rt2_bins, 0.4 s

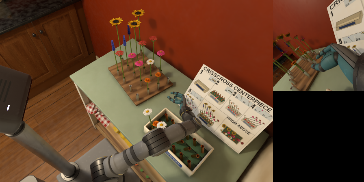R 584 98 141, -21 96 -17, 98 20 -5, 12, tips 12 22 105, 13 56 106, 5 37 62. Base. Camera 47 -222 1017, 38 44 -81, 75 -66 -1

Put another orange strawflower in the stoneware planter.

0 161 183 120 130 127 126 219 128 128 128 128 128 128 128 128 128 128 128 128
